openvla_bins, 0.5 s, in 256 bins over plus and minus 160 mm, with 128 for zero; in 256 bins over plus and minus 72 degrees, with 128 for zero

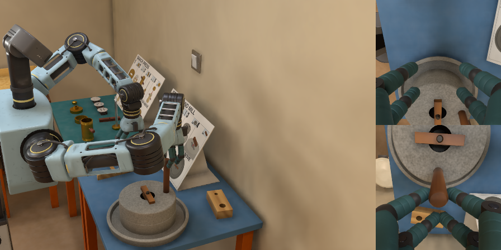R -56 125 1503, -4 89 45, -46 -42 78, 16, tips 19 -16 131, 19 16 131, -19 7 131, -19 -4 131. L -205 85 1616, -4 89 45, 92 -15 37, 50, tips 19 33 131, 19 -33 131, -19 -33 131, -19 33 131. Base. Camera 1015, 3 -89 -45

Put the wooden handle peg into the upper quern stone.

128 131 129 128 128 127 3 128 128 128 128 128 128 128 128 128 128 128 128 128 128 128 128 128 128 115 128 128 128 128 128 128 128 128 128 128 128 128 128 128 128
